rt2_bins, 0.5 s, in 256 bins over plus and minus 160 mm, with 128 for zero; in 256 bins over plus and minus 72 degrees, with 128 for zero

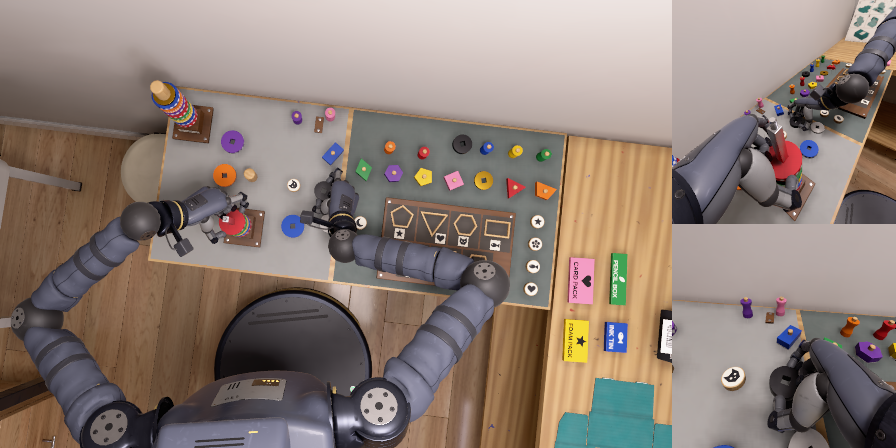R 520 -160 1, 26 42 -87, 86 -52 0, 26, tips 17 19 107, 16 75 107, 6 45 63, -10 42 56, -22 42 51. L 445 35 175, -35 -33 -87, -70 72 1, 33, tips 18 -14 111, 16 -79 110, 6 -45 63, -10 -43 56, -22 -42 51. Base. Camera 333 -174 1458, 7 -1 -100, -9 -100 0

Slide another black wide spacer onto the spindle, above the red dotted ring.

0 128 130 136 128 128 129 226 128 128 128 128 128 128 128 128 128 128 128 128 128 128 128 129 128 124 128 128 128 207 127 132 128 127 125 128 128 128 128 128 128 128 128 128 128 128 128 128
